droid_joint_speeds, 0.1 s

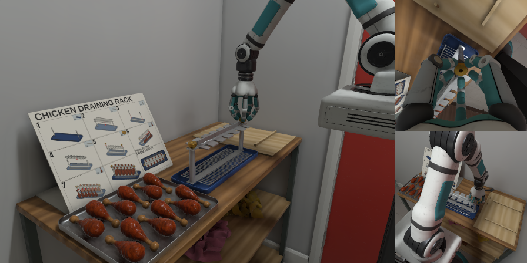R joints 5 27 119 0 34 -164, 513 -40 945, 0 0 -100, -93 36 0, 34, tips 0 -25 147, 24 -7 146, 14 20 147, -15 20 146, -23 -8 146. Torso joints 745. Base. Camera -10 964 1234, 57 -76 -30, -80 -60 2

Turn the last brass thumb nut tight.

[-0.02, -0.04, -0.01, -0.01, 0.06, -0.31, 0.78, 0.000, 0.000, 0.000, 0.000, 0.000, 0.000, 0.000, 0.000, 0.000, 0.000, 0.000, 0.000, 0.000, 0.000, 0.000, 0.000, 0.000, 0.000, 0.00]
